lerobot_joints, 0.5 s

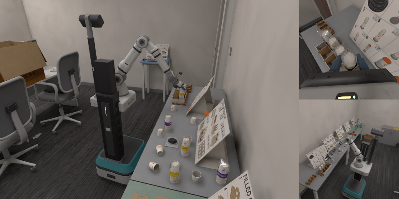R joints 79 31 116 -89 -31 -128, 282 -547 933, 59 -38 -71, -54 -84 0, 47. Torso joints 485. Base. Camera -1353 -864 1606, 84 33 -43, 37 -93 -1
{"j1.pos": 79.0, "j2.pos": 30.6, "j3.pos": 115.9, "j4.pos": -89.2, "j5.pos": -30.6, "j6.pos": -128.1, "grip.pos": 43, "t1.pos": 484.7, "forward.pos": 0.0, "left.pos": 0.0, "turn_left.pos": 0.0}

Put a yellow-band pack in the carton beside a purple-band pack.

{"j1.pos": 78.9, "j2.pos": 34.6, "j3.pos": 116.2, "j4.pos": -81.8, "j5.pos": -30.8, "j6.pos": -136.6, "grip.pos": 38, "t1.pos": 484.7, "forward.pos": 0.0, "left.pos": 0.0, "turn_left.pos": 0.0}
